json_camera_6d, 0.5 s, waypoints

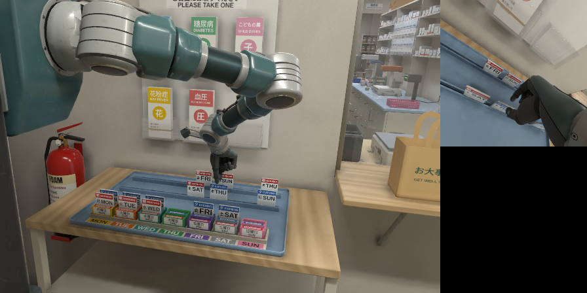R -4 106 1150, -4 95 29, 32 -27 91, 7, tips 15 31 124, 16 62 126, 6 44 74, -10 41 66, -22 39 59. Base. Camera 527, 3 -96 -28
{"arm": {"position": [-0.004, 0.106, 1.150], "rotation": [-0.947, -0.127, 0.294, 0.318, -0.269, 0.909], "gripper": 0.007, "thumb": [0.015, 0.031, 0.124], "index": [0.016, 0.062, 0.126], "middle": [0.006, 0.044, 0.074], "ring": [-0.010, 0.041, 0.066], "little": [-0.022, 0.039, 0.059]}, "base": [0.000, 0.000, 0.000]}

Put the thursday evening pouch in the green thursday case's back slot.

{"arm": {"position": [-0.004, 0.128, 1.156], "rotation": [-0.949, -0.124, 0.289, 0.313, -0.283, 0.907], "gripper": 0.002, "thumb": [0.015, 0.034, 0.124], "index": [0.016, 0.058, 0.126], "middle": [0.006, 0.044, 0.074], "ring": [-0.010, 0.041, 0.066], "little": [-0.021, 0.039, 0.060]}, "base": [0.000, 0.000, 0.000]}
